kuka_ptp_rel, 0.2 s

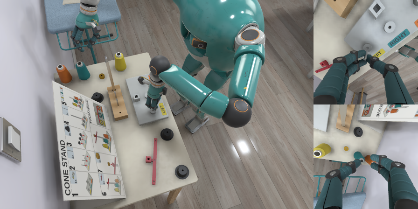R joints 128 71 -72 99 92 -88 54, 593 -181 251, 37 4 -93, 93 5 37, 22, tips 0 -20 145, 12 19 146, -12 19 147. L joints 109 63 -68 117 -93 93 -79, 475 131 87, 11 4 -99, -92 -36 -12, 0, tips 0 7 145, 12 -8 146, -12 -4 145. Torso joints 354. Base. Camera 784 523 964, -31 -38 -87, -79 61 2

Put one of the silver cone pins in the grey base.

R: PTP_REL {A1 -0.03, A2 0.03, A3 0.00, A4 -0.03, A5 0.00, A6 0.03, A7 -0.06}
R: GRIP(22.6)
L: PTP_REL {A1 -0.11, A2 0.30, A3 0.05, A4 0.21, A5 0.03, A6 -0.03, A7 -0.09}
L: GRIP(0.2)
L: SET_thumb({thumb_x 0.0, thumb_y 3.8, thumb_z 2.7})
L: SET_index({index_x 0.0, index_y -5.4, index_z 3.2})
